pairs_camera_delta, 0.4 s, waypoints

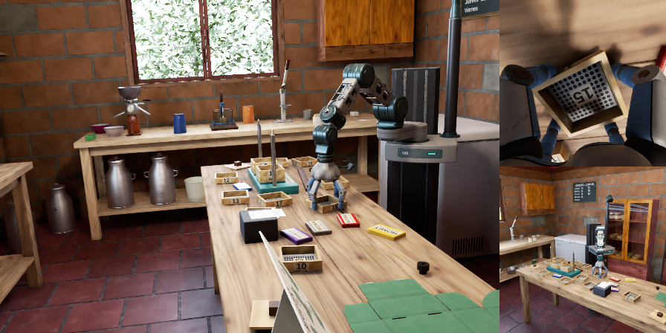R 293 136 1750, 5 97 22, -71 19 -68, 115, tips 0 -67 157, 68 0 158, 0 67 158, -66 0 158. Base. Camera 567, -5 -97 -22

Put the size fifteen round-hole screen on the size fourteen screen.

position x=-1 y=-9 z=-1 grip=-15 thumb thumb_x=+0 thumb_y=+16 thumb_z=-1 index index_x=-25 index_y=+0 index_z=-2 middle middle_x=+0 middle_y=-25 middle_z=-2 ring ring_x=+24 ring_y=+0 ring_z=-2 | base forward=+0 left=+0 turn_left=+0.0
